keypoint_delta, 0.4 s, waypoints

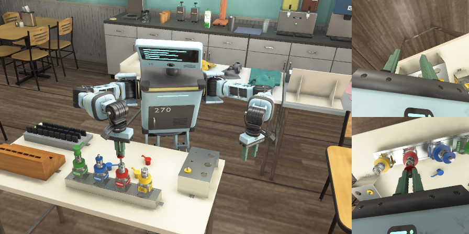R -218 806 1113, 0 100 0, -96 0 27, 11. L 349 837 1152, 0 100 0, -83 0 -56, 48. Base. Camera 1049, 1 49 87, 100 -3 0

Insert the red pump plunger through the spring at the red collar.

R500527500496501501505501498 L500500500 B500500500
